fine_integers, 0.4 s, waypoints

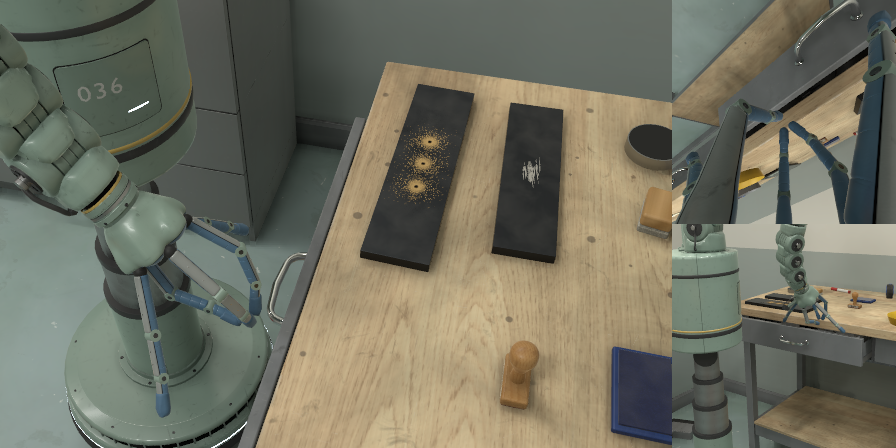R 460 17 19, 46 45 -77, 55 53 64, 14, tips 0 -13 191, 138 -45 166, 8 11 192, -8 11 192, -134 -44 170. Camera 987 -172 776, -58 35 -74, 52 86 0
45995,1651,1872,10666,25090,9110,1439,0,-1304,19093,13782,-4478,16579,780,1073,19156,-816,1123,19164,-13388,-4350,16970

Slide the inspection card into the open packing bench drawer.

43717,-378,5981,10632,25141,9198,1455,0,-1326,19101,13815,-4461,16555,786,1106,19167,-856,1166,19099,-13876,-4511,16510
